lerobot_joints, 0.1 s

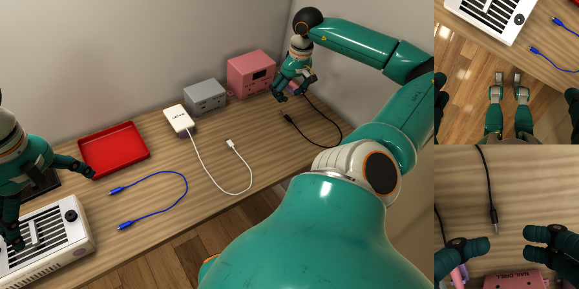R joints -36 79 61 104 -88 94 120, 270 -602 900, 0 0 -100, 54 84 0, 32, tips 0 -25 130, 12 24 130, -12 24 130. L joints 119 46 -57 100 -74 108 -5, 438 40 1060, 0 0 -100, 0 -100 0, 126, tips 0 75 145, 12 -74 147, -12 -74 147. Torso joints 410. Base. Camera 78 97 1503, 35 -54 -77, -84 -54 0
{"right_j1.pos": -36.1, "right_j2.pos": 79.2, "right_j3.pos": 60.7, "right_j4.pos": 104.2, "right_j5.pos": -88.0, "right_j6.pos": 93.6, "right_j7.pos": 119.7, "right_grip.pos": 25, "right_thumb_x.pos": 0.0, "right_thumb_y.pos": -25.2, "right_thumb_z.pos": 129.6, "right_index_x.pos": 11.5, "right_index_y.pos": 23.7, "right_index_z.pos": 130.4, "right_middle_x.pos": -11.5, "right_middle_y.pos": 23.7, "right_middle_z.pos": 130.4, "left_j1.pos": 118.7, "left_j2.pos": 46.1, "left_j3.pos": -56.9, "left_j4.pos": 100.0, "left_j5.pos": -74.4, "left_j6.pos": 108.2, "left_j7.pos": -5.5, "left_grip.pos": 100, "left_thumb_x.pos": 0.0, "left_thumb_y.pos": 75.1, "left_thumb_z.pos": 145.4, "left_index_x.pos": 11.5, "left_index_y.pos": -74.1, "left_index_z.pos": 146.5, "left_middle_x.pos": -11.5, "left_middle_y.pos": -74.1, "left_middle_z.pos": 146.5, "t1.pos": 410.1, "forward.pos": 0.0, "left.pos": 0.0, "turn_left.pos": 0.0}

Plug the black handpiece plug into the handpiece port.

{"right_j1.pos": -36.1, "right_j2.pos": 79.0, "right_j3.pos": 60.5, "right_j4.pos": 104.2, "right_j5.pos": -88.2, "right_j6.pos": 93.3, "right_j7.pos": 119.5, "right_grip.pos": 25, "right_thumb_x.pos": 0.0, "right_thumb_y.pos": -25.0, "right_thumb_z.pos": 129.6, "right_index_x.pos": 11.5, "right_index_y.pos": 24.4, "right_index_z.pos": 130.8, "right_middle_x.pos": -11.5, "right_middle_y.pos": 24.4, "right_middle_z.pos": 130.8, "left_j1.pos": 118.7, "left_j2.pos": 46.1, "left_j3.pos": -56.9, "left_j4.pos": 100.0, "left_j5.pos": -74.4, "left_j6.pos": 108.2, "left_j7.pos": -5.5, "left_grip.pos": 100, "left_thumb_x.pos": 0.0, "left_thumb_y.pos": 75.1, "left_thumb_z.pos": 145.4, "left_index_x.pos": 11.5, "left_index_y.pos": -74.1, "left_index_z.pos": 146.5, "left_middle_x.pos": -11.5, "left_middle_y.pos": -74.1, "left_middle_z.pos": 146.5, "t1.pos": 410.1, "forward.pos": 0.0, "left.pos": 0.0, "turn_left.pos": 0.0}
